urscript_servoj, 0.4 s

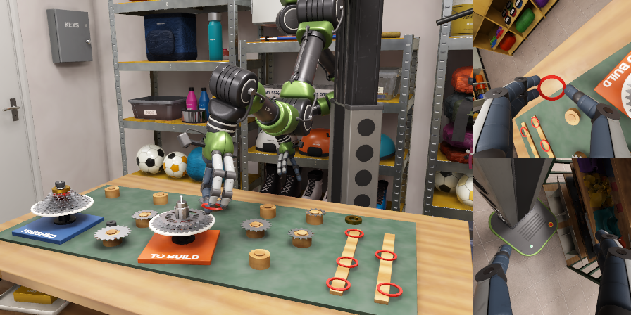R joints 2 -48 121 0 -99 -62, 92 -142 844, -4 56 -82, 63 66 42, 126, tips 0 -75 146, 12 74 147, -12 74 147. L joints 58 34 81 18 -108 50, 424 776 1070, 11 57 -81, 34 -79 -51, 37, tips 0 28 145, 12 -26 146, -12 -27 146. Torso joints 728. Base. Camera 427 1541 1352, -6 -97 -24, -100 7 -2
servoj([0.0404, -0.8351, 2.1196, -0.0051, -1.7365, -1.0822]) # right
rq_move(0) # right
set_thumb([0.000, -0.075, 0.146]) # right
set_index([0.012, 0.074, 0.147]) # right
set_middle([-0.012, 0.074, 0.147]) # right
servoj([1.0210, 0.5867, 1.4212, 0.3164, -1.8902, 0.8811]) # left
rq_move(181) # left
set_thumb([0.000, 0.028, 0.145]) # left
set_index([0.012, -0.026, 0.146]) # left
set_middle([-0.012, -0.027, 0.146]) # left
set_torso([0.728])
set_base([0.000, 0.000, 0.0000])

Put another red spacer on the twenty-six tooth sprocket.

servoj([0.0414, -0.8351, 2.1196, -0.0051, -1.7364, -1.0834]) # right
servoj([0.9266, 0.5833, 1.4295, 0.5659, -1.8843, 1.5072]) # left
rq_move(210) # left
set_thumb([0.000, 0.023, 0.144]) # left
set_index([0.012, -0.023, 0.146]) # left
set_middle([-0.012, -0.022, 0.145]) # left
set_base([0.000, 0.000, 0.0001])
